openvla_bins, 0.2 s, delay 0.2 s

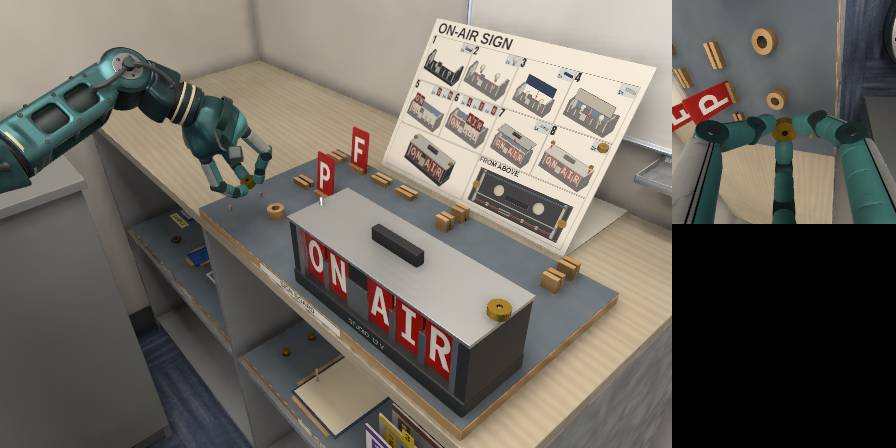R -143 -72 888, 31 59 74, -95 24 21, 18, tips 0 -17 151, 15 9 152, -15 8 151. Base. Camera 555, -6 -82 -57

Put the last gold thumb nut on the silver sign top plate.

149 126 99 114 121 115 6 128 128 128 129 128 129 128 128 128 128 128 128
